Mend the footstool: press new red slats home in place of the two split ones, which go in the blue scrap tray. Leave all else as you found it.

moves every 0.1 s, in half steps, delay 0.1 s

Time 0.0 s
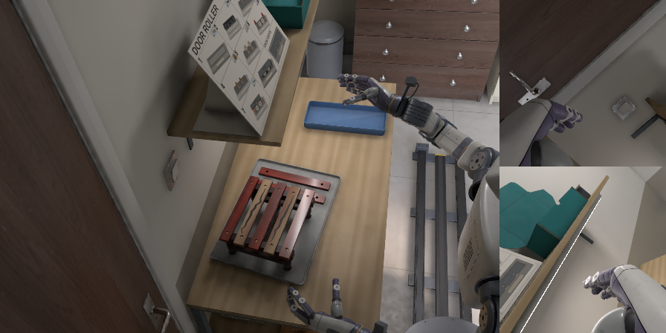C549 R540753544400499503503504600096t515488623i521606624m504606625r487607622l472604602e622817555 L506789401476498597596513524096t515512623i521394624m504394625r487393622l472396602e591855334

hold
B500495504
B500482514
B500467527
B499454538
B497449542
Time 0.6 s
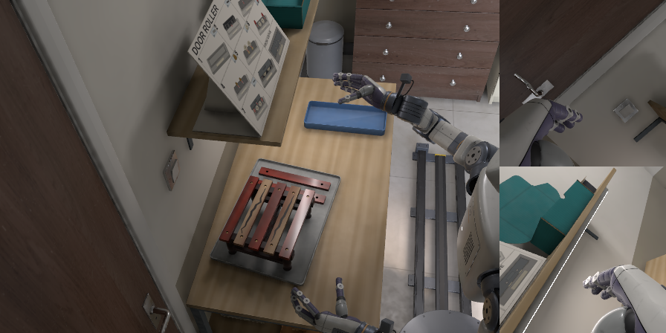C549 R534753548400499496496504600096t515488623i521606624m504606625r487607622l472604602e615817566 L510789403469498595594513531096t515512623i521394624m504394625r487393622l472396602e600855343

B496451540
B496461532
B497476520
B499492507
hold
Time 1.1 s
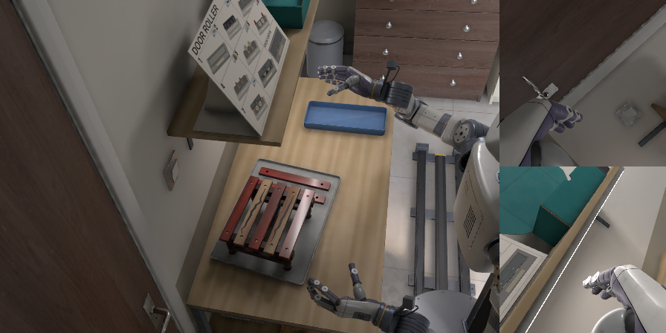C549 R527753556401499486486505599096t515488623i521606624m504606625r487607622l472604602e606817580 L518789409459498591590513541096t515512623i521394624m504394625r487393622l472396602e614855357

hold
hold
hold
hold
hold
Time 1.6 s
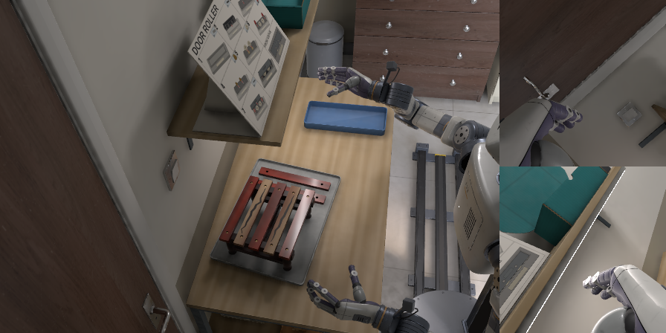C549 R527753554401499486486504599096t515488623i521606624m504606625r487607622l472604602e606817580 L518789408459498591591513540096t515512623i521394624m504394625r487393622l472396602e613855356

hold
hold
Ri499500500m500490500r500497501
Ri497500500m500466493r500476499l501488505
Ri495500500m501445471r501442481l504457504
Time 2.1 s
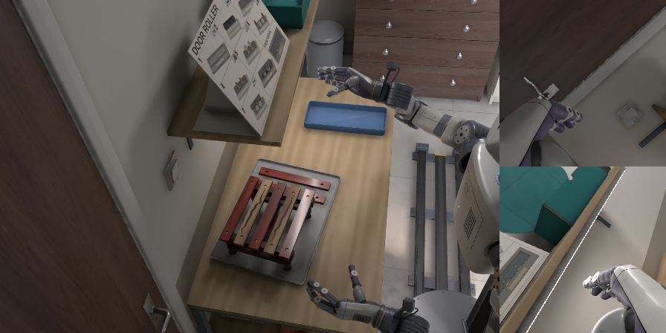C549 R527753554401499486486504599096t515488623i520606624m504594625r487600623l472602603e606817580 L518789408459498591590513540096t515512623i521394624m504394625r487393622l472396602e613855357

Ri495500500m502450457r502439455l507437481
Rm502471461r503460449l506449457
Rm501491479r502488463l503476457
Rm501498492l500498474
Rm500500494l500500493
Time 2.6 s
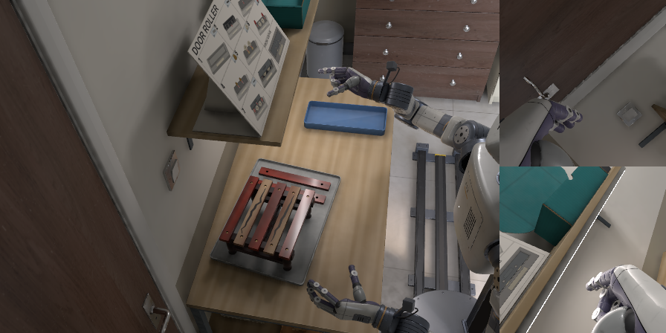C549 R527753554401499486486504599072t515488623i515605624m506544579r490540568l478538564e606817580 L518789408459498591590513540096t515512623i521394624m504394625r487393622l472396602e613855357

Rr500500498l501500498
Rl501500497
hold
Rl500500498
Lt509495502i500496498m500499500
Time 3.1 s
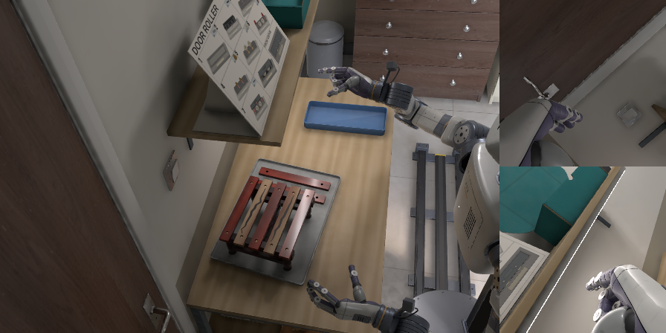C549 R527753554401499486486504599072t515488623i515605624m506544574r490540566l479539560e606817580 L518789408459498591590513540096t515512623i521394624m504394625r487393622l472396602e613855357

Lt540471500i501488494m500489498r500496499l500499499
Lt559440485i504472483m500473493r498485494l497496497
Lt549415465i505464474m500465486r497476489l493488491
Lt508411452i505470476m500469483r496473484l489482485
Lt483438463i503486486r497482487l491484485
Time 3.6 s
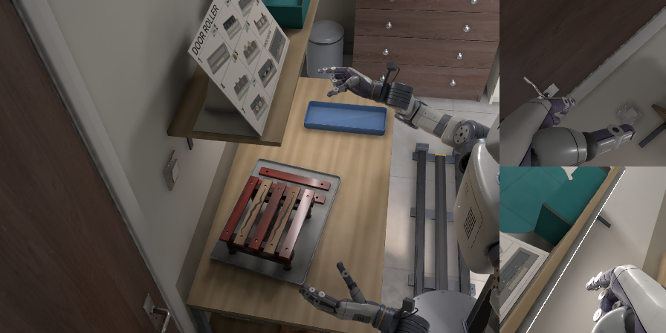C549 R527753554401499486486504599072t515488623i515605624m506544574r490540566l479539560e606817580 L518789408459498591590513540054t580429593i526361602m504358613r485370611l466386596e613855357

Lt483471482m501491492r498491492l494490488
Lt489492497i498506506m500500499r499496496l498497496
Lt495508507i492529523m500530517r500512509l499500500
Lt489522513i489562530m499577514r503555517l503528516
Lt480537510i493582520m501598477r506591492l511568507
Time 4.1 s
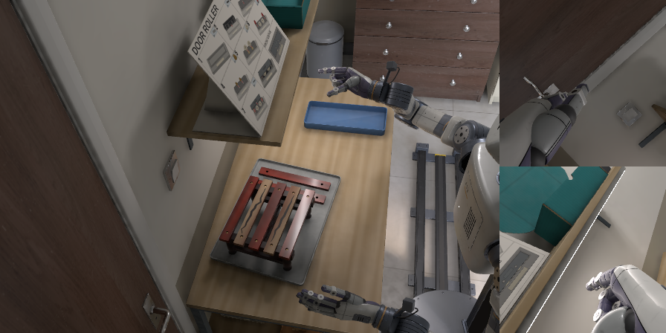C549 R527753554401499486486504599072t515488623i515605624m506544574r490540566l479539560e606817580 L518789408459498591590513540008t556407584i519384619m504383624r483378615l461384593e613855357

Lt469545499i498564507m502574456r507583454l516578477
Lt473536494i501533498m502532458r504546451l512554458
Lt482523496i500510498m501506482l507517466
Lt491510498i500504499m501502493r500501493l503502488
Lt497502497m500500495r500500495l501500495
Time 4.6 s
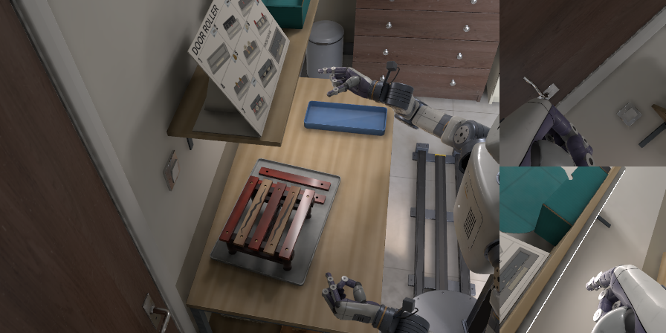C549 R527753554401499486486504599072t515488623i515605624m506544574r490540566l479539560e606817580 L518789408459498591590513540000t523454583i517447626m506457578r490461571l477462563e613855357

Lt498501497i501505498r500499495l501500496
Lm500499498
Lt499501499i500502499
hold
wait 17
R493512490t500505502i500490502 L493508513494502503500
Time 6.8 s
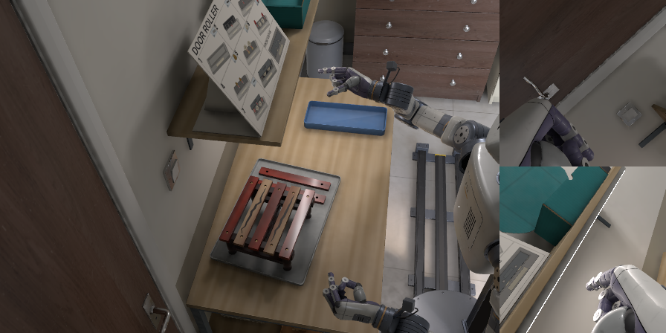C549 R527753554401499486486504599072t515488623i515605624m506544574r490540566l479539560e606817580 L518789408459498591590513540000t521456581i517452624m506456574r490460566l478462559e613855357

R485530476t500512502i500483502 L484518529490502507500
R468554456501498499500t500511501i500484501 L471532553480506514500
R457572441506496494500t500512500i500489500e485530476 L462542573469508519500
R450582431513490485500t500509500i500489500e486522480 L455550585458510526500
R450582431520482475500t500511500i500488500e488512487 L453552590453514529500
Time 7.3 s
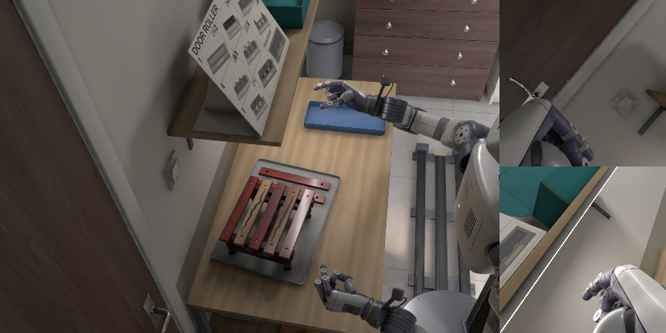C549 R520766544401503484484502599049t515502625i515587625m506544574r490540566l479539560e602823575 L511797421463510593590531532000t521456581i517452624m506456574r490460566l478462559e606854357

R452580433528476465500t500512500i500489500e485498495 L456552587450514532500
R452576435533474460500t500510500i500495500e477486500 L457548583448514533500
R454568441536472457500t500510500i500496500 L459544578450514532500
R454566441538470455500t500503500i500493499r500501499 L462544579450514532500
R456564443538468455500t501523495i503472492m500500498r500501498l500501498 L462546579450512532500
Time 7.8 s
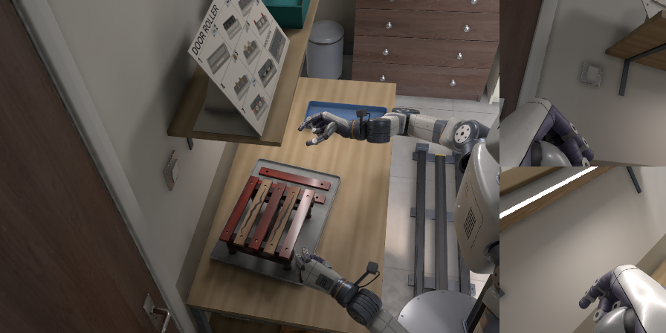C549 R507788526414542469460485590027t515517625i515574626m506544574r490540566l479539560e595820573 L500811443468541585577564499000t521456581i517452624m506456574r490460566l478462559e587843353

R457562444538468455500t500504499i500495499m500499500r500501500l500501500 L462546581450512532500
R457560444538470455500t502524493i503482494m500500498r500500498l500501499 L464552587450514532500e420454524
R457560444536470457500t499491502i498516504m500500501r500500501l500500501 L467560590450514532500e424456534
R456562443536470457500 L477568586454512527500e440472544
R456564443536470457500t499486503 L489566578463510522500e455482543
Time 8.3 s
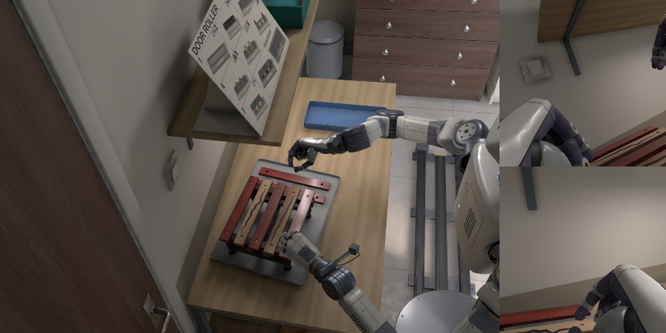C549 R497806511449581471430480568007t516531622i517562623m506543573r490540565l478539559e578815564 L491827466461565565553574459000t521456581i517452624m506456574r490460566l478462559e569834361

R456570440536472457500 L499550557476506515500e474492533
R456580440536472457500 L502532534487504510500
R463592447532474461500 L503518514493502504500
R470594460527476468500
R482576476520484478500
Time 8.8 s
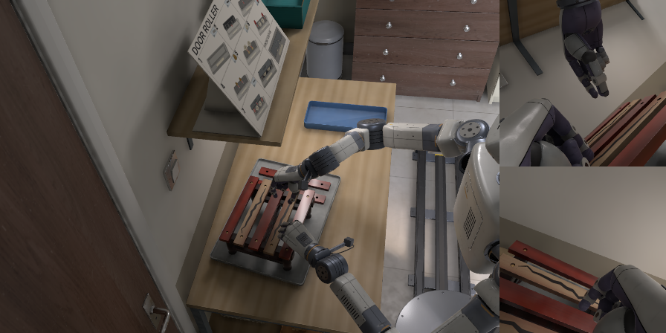C549 R487828497491599492410495543022t515521624i515572626m506543574r490541566l478539559e564813548 L490837476456571555544571444000t521456581i517452624m506456574r490460566l478462559e565833367

R492550489512490486500e489500480
R497522497506496494500
R500506500
hold
R500500500
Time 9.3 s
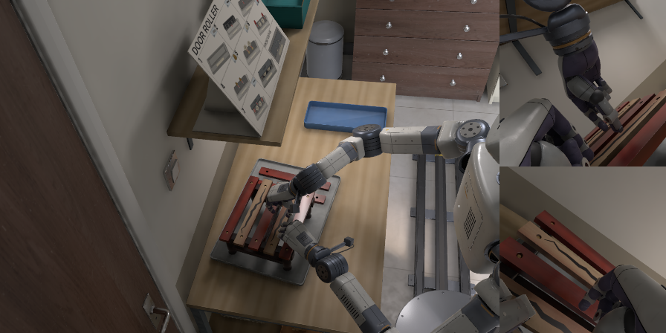C549 R485838495500600500407500537023t515521624i515572626m506543574r490541566l478539559e562813545 L491837476456571555544571444000t521456581i517452624m506456574r490460566l478462559e565833367

R500500500 L501500499
R506502497 L506504494
R511508495 L510510493
R507516496499500501500 L509520495
R501520499 L504528499503498500500
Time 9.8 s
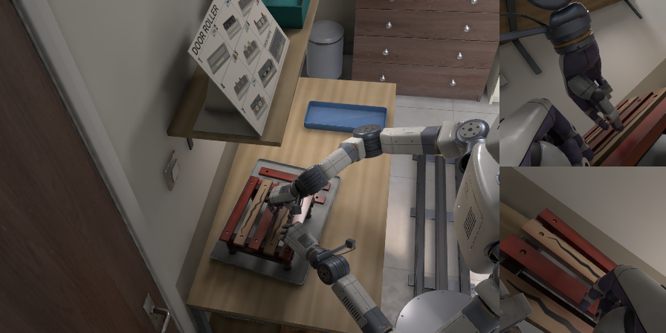C549 R487839494500600500407500537023t515521624i515572626m506544574r490541566l478539559e563814546 L492839475456571555544571444000t521456581i517452624m506456574r490460566l478462559e567834366

R500522500 L501530501
R501524501 L500526503500500500500
R501520501 L500520500i499497501
R499516501 L499524499
R497512500 Li500498501
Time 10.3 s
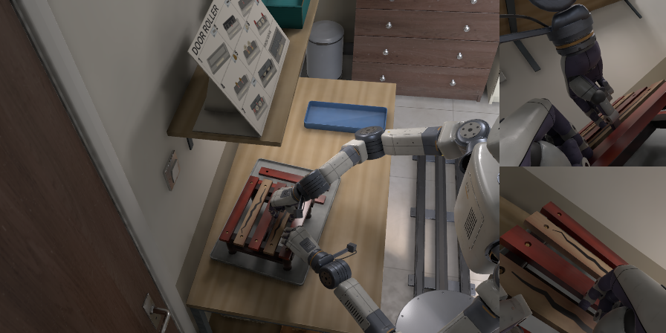C549 R487844494499600500407499537020t515523624i515572625m506543574r490541566l478539559e564816546 L493843475455570556543572446000t521456581i516448626m506456574r490460566l478462559e569836366

R497510500t500497501 Li500501500
Rt500497501i500495500
Rt500498501i500495500 Li501506498
Ri500495500 Li501507498
Rt501508498i501493498 Li501508498
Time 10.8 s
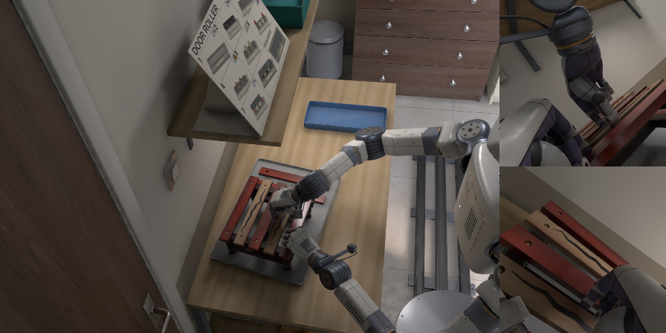C549 R487844494499600500407499537019t515523624i515569626m506543574r490541566l478539559e564816546 L493843475455569556543572446000t521456581i516445626m506456574r490460566l478462559e569837366

Rt502524493i503478493m500500497r500500498l501500498 Li502510497
Rt504538485i506465484r500500497
R499502501t504539483i506461481m500500497l501500497 Li502512496
R499488501t504539483i507461481m500500497r500500497 Li502512496
R497474500m500500497r500500497l501500498 Li502512496
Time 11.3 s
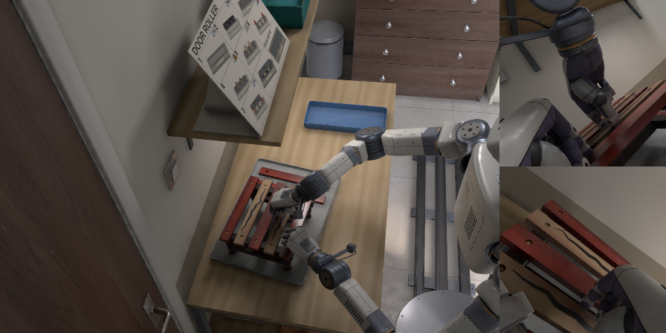C549 R487844494500600500407500537015t516526624i516569625m506544570r490540563l479539557e564816546 L492843475455569557543572446000t521456581i517449626m506456574r490460566l478462559e569836366

R496472499m500500497l500500498 Li502512496
Rm500500497r500500497l500500498 Li502512495
Li502513495
Rm500500497r500500497l500501498 Li502515494
Li501514495
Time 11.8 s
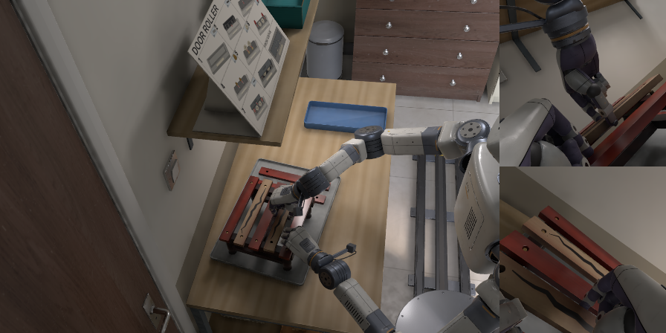C549 R487841494499600500407499537015t515526624i515568625m506544566r491540559l479540554e564815546 L492843475455569556543572446000t521456581i518448626m506456574r490460566l478462559e569836366

Rt505539483m500500497r500501498l500501498
Li503515494
Li503517493
R496502501m500501499r499501499l500501499
Li501517493
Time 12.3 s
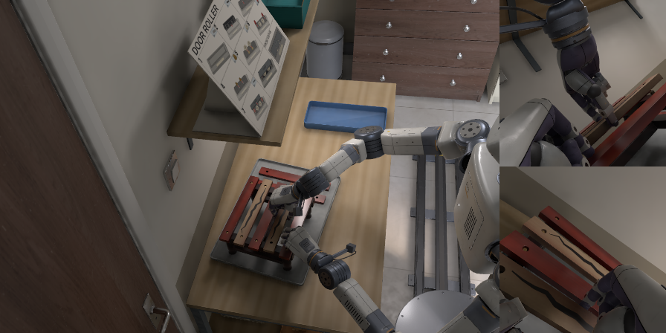C549 R487841494499600500407499537015t515526624i515568625m506544563r490541557l478541552e564815546 L492843475455569557543572446000t521456581i519449626m506456574r490460566l478462559e569836366

Li501518493
Rr500501499 Li502518492
R500494503t504533487i505467486 L500518497
R503482509t503528490i504471489r500501499 L501510499
R509466527501500504500t503525492i503474491 L504496496i503518492
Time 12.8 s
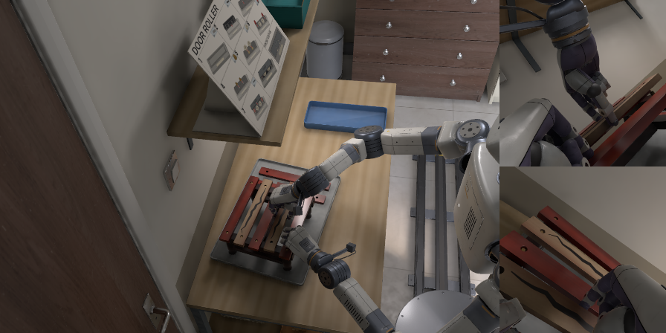C549 R487839495499600500407500537016t515526624i515568625m506545563r490542556l478542551e564814546 L492842475455569556543572446000t521456581i518452625m506456574r490460566l478462559e569836366

R522452554504500510500t503523493i504477492e523480553 L509482495
R532454580508500520500t502521494i504478494e545482579 L511476495i503513494
R541468597512502533500t502520494i504480494e570494593 L511478497
R548486604518508541500t501519494i502481494e589502595 L507488499i499496502
R550498604520514547500t502519495 Li499492503
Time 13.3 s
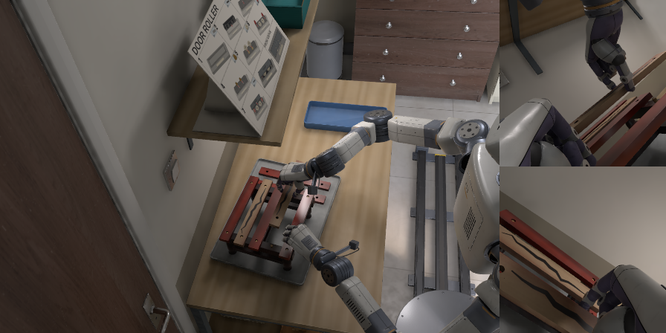C549 R495830517476597510411474538016t515525624i516569625m506545563r490543556l478542551e578812566 L494838474456571555544571445000t521458581i519460621m506456574r490460566l478462559e569835365

R548506598523520547500t502518495i502482494
R548508596525524546500i503482495 Li499495502
R548508596526528544500t501518495i503483495 L491500503i500498501
R548510596528532540500e557498531 L484498510
R549510597526536533500e543494522 L470498518i500499500
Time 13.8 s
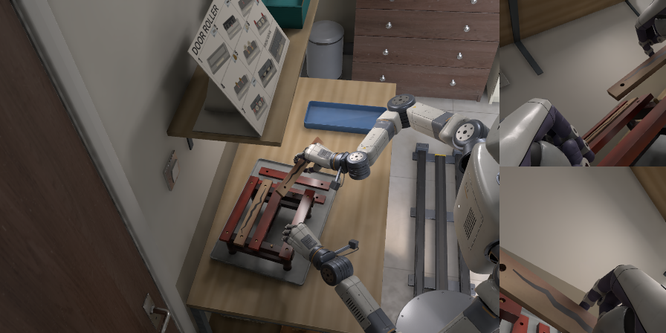C549 R508831544446574540440433544017t516525624i515568625m506545563r490543556l478542551e600813580 L493838475456571555544571445000t521456581i518453624m506456574r490460566l478462559e567834366

R550508601521540524500 L453498526
R549508603514542514500 L443498530
R548508604508544506500 L440498533
R549508606503546500500 L440496533
R550508607499548499500 L441496531e454448539
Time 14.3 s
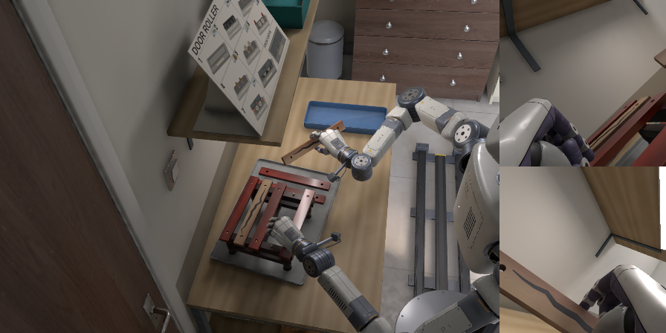C549 R522833572459562567468422553017t516525624i515568625m506545563r490543556l478542551e609810584 L479837483456571556544571445000t521456581i518453624m506456574r490460566l478462559e557826375

R552506608494548497500 L453498526
R550506607489546494500e521468516 L467498518
R549504608479544493500 L483500508
R548502607469542494500 L493498501
R549502606465540495500
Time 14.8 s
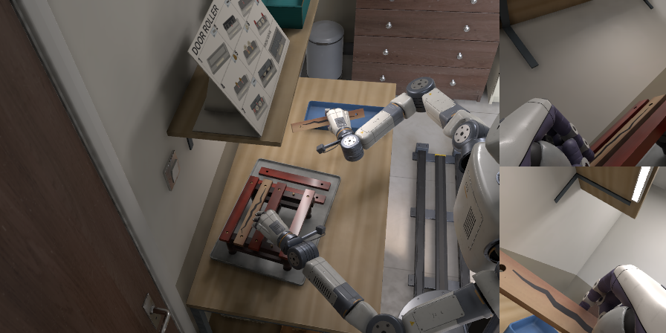C549 R537835601490574567490433573017t516525624i515568625m506545563r490543556l478542551e617802589 L471837487456571555544571445000t521456581i518453624m506456574r490460566l478462559e551818381

R550502610460538496500
R550504610458534499500
R550510610459530503500
R549524603462526504500t500517496i502484496
R546544594465520504500
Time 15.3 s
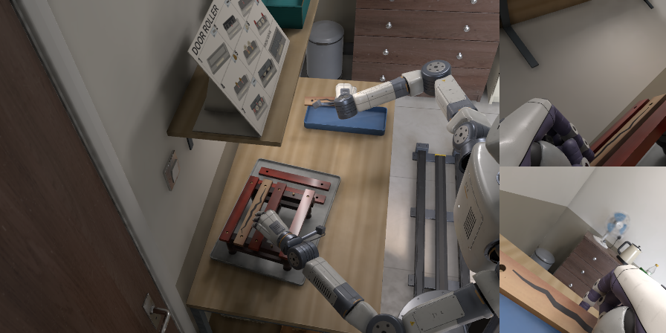C549 R552839629506593535516464592017t515525624i515568625m506545563r490543556l478542551e627787592 L471836487456571555544571445000t521456581i518453624m506456574r490460566l478462559e551818381

R535564577469514505500
R527580557477508505500
R518578536486502503500
R508558514493500501500
R503534503 L500500500
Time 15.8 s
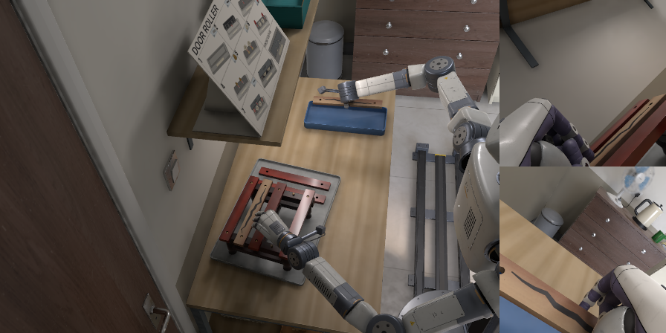C549 R558857642504599516524483596017t514525624i515569625m506545563r490543556l478542551e628788592 L471837487456571555544571445000t521456581i518453624m506456574r490460566l478462559e551818381

hold
R500502500
hold
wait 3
R501498499
hold
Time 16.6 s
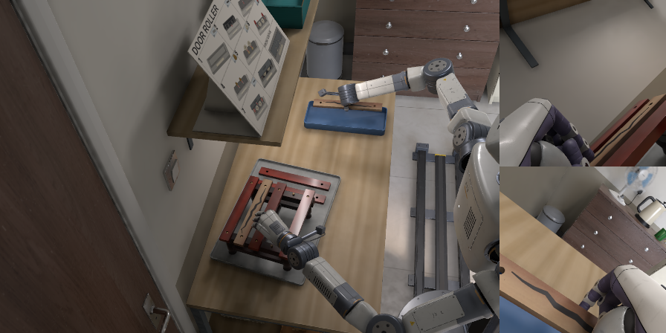C549 R558859642504599517524483596017t514525624i515569625m506545563r490543556l478542551e628788592 L471837487456571555544571445000t521456581i518453624m506456574r490460566l478462559e551818381

hold
Rt502517495
hold
R500500500
R500508500
R500520500
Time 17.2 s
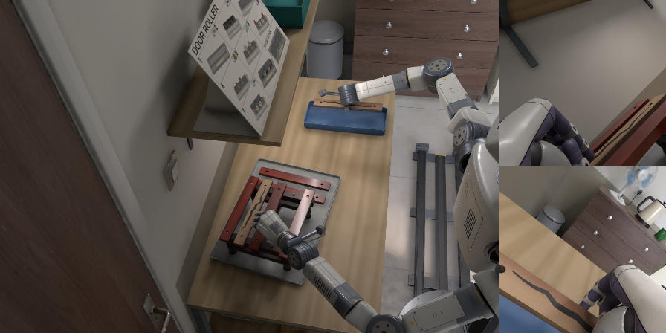C549 R558859642504599517524483596017t515525624i515569625m506545563r490543556l478542551e627788592 L471837487456571555544571445000t521456581i518453624m506456574r490460566l478462559e551818381

R500534500
R500540500500502500500
R500536500
R499528499
R500518500
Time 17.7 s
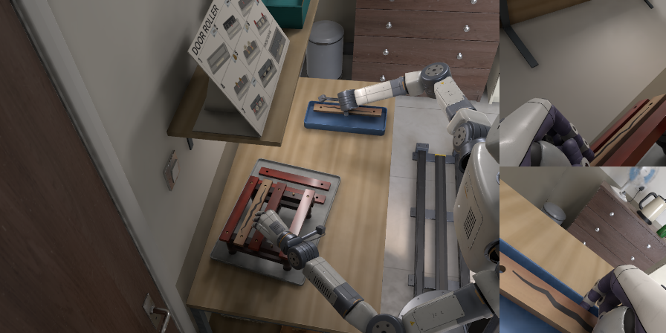C549 R558868642505599516525483595017t515525624i515569625m506545563r490543556l478542551e626794591 L471837487456571555544571445000t521456581i518453624m506456574r490460566l478462559e551818381

R500510500t501513497i502487497
R500504500t501504499i501496499
Rt500499500i500501500
Rt500497500i500503500
Rt500497500i500503500
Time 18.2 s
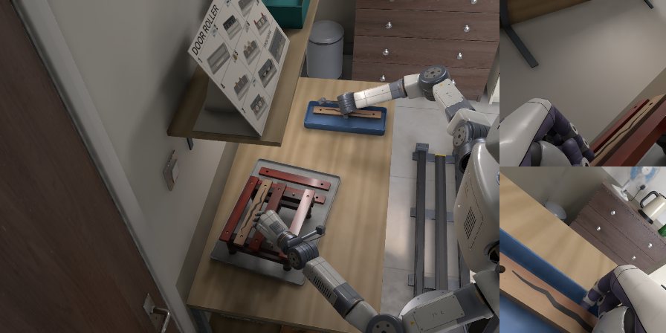C549 R558870642505599516525483595019t515524624i515570626m506545563r490543556l478542551e625795591 L471837487456571555544571445000t521456581i518453624m506456574r490460566l478462559e551818381

hold
Rt500498500m500499504r500500503l500499501
Ri500501500m500498507r500499504l501498505
Rm500499509r500498507l500499504
Rr500499504l500499503
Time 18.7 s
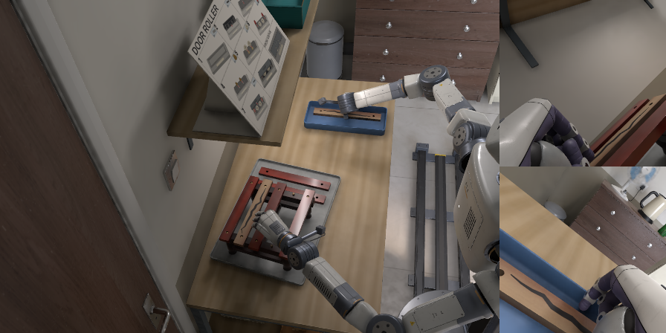C549 R558870642505599516525483595022t515521624i515573625m506543568r490542559l478540554e625795591 L471837487456571555544571445000t521456581i518453624m506456574r490460566l478462559e551818381

Rm500501505r500500504l500500502
Rr500500502
Rr500500502l501500502
R500498500t500501500i500498500r500499503l501499503
R500482500t500500501i500499500r500500502l500500502
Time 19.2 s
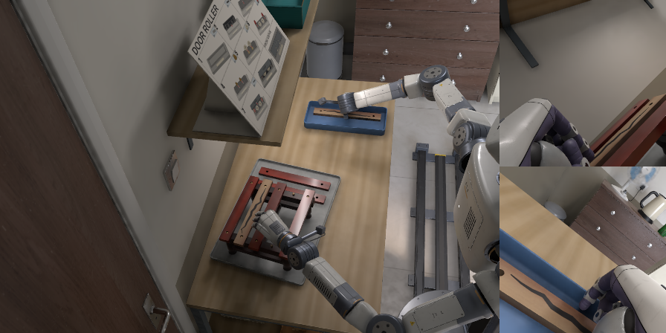C549 R558869642505599516525483595023t515521624i515573626m506544574r490541564l479539558e625795591 L471837487456571555544571445000t521456581i518453624m506456574r490460566l478462559e551818381

R500460500r500499501l500500502
R500428500l500500501
R497402497503498500500
R493386487507494499500
R488386476516488496500t500500499
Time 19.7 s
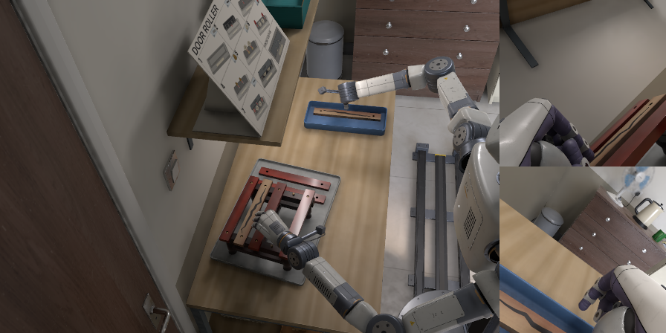C549 R558849641504598519523480595023t515521625i515573626m506544574r490540566l479539560e629784593 L471837487456571555544571445000t521456581i518453624m506456574r490460566l478462559e551818381

R475398457526482495500
R460418438534476495500
R448448417541472497500
R438472401547470499500
R433490393549466502500e462568492
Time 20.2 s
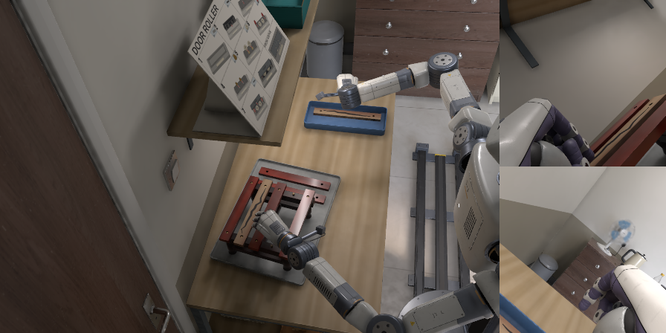C549 R546829624500586551501449586023t515521624i515573626m506544574r490540566l479539560e627787592 L471837487456571555544571445000t521456581i518453624m506456574r490460566l478462559e551818381

R433502390547462505500e456570486
R433506390542460506500e456566484
R436508393535460508500r500500501
R435506396524460508500
R435506396513458504500
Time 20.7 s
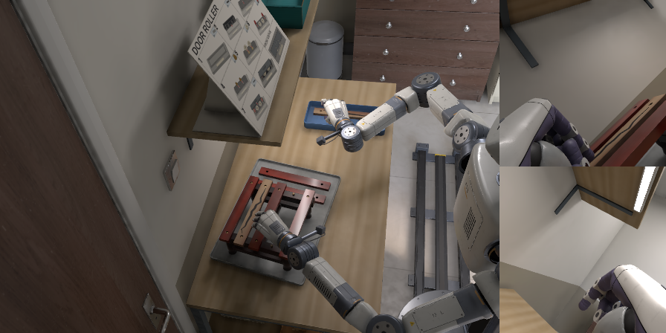C549 R528828597474564573479423560023t515521624i515573626m506544574r490540566l479539560e617803588 L471837487456571555544571445000t521456581i518453624m506456574r490460566l478462559e551818381

R435504398506458503500
R437502403501458501500
R437502403496458499500e471520484
R434500400492458494500e465514484
R433498401488460487500e461512482
